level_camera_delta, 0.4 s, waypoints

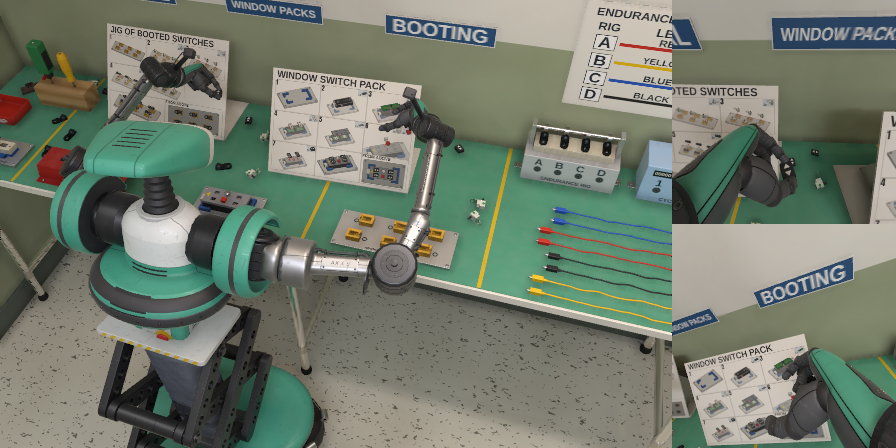R 78 1066 1286, -71 57 42, 51 1 86, 38, tips 15 8 124, 15 79 126, 6 44 75, -10 40 66, -22 39 59. L -406 1134 1523, 57 82 1, 3 0 -100, 11, tips 15 -28 124, 15 -64 126, 7 -45 63, -10 -43 56, -22 -41 51. Base. Camera 1338, -4 75 66, 100 6 0

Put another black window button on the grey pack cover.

R578558544500542499482t500512500i501488499m500500499r500500500l500500500 L500500500500500500489t501486496i502515495m500500500r500500500l501501501
